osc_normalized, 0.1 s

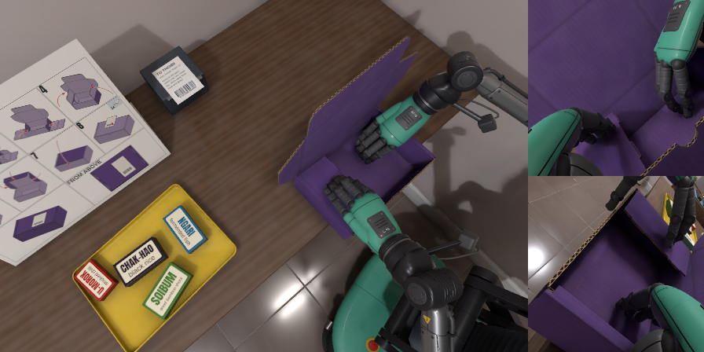R 455 -244 779, 11 -7 -99, 24 97 -5, 93, tips 16 -5 124, 21 103 125, 4 103 125, -12 103 122, -28 101 104. L 440 -61 823, 34 -16 -93, -84 39 -38, 96, tips 15 12 123, 21 -106 124, 4 -107 125, -13 -107 121, -28 -105 102. Base. Camera 492 147 1449, 21 -23 -95, -80 -60 -3

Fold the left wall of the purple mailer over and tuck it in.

[0.000, 0.000, 0.000, 0.000, 0.000, 0.000, -0.98, 0.000, 0.000, 0.000, 0.000, 0.006, -0.002, 0.000, 0.000, 0.000, 0.000, 0.000, 0.000, 0.000, 0.000, 0.000, 0.000, 0.000, 0.000, 0.000, 0.000, 0.000, -1.00, 0.000, 0.000, 0.000, 0.000, 0.000, 0.000, 0.005, 0.006, -0.002, 0.000, 0.000, 0.000, 0.000, 0.000, 0.000, 0.000, 0.000, 0.000]
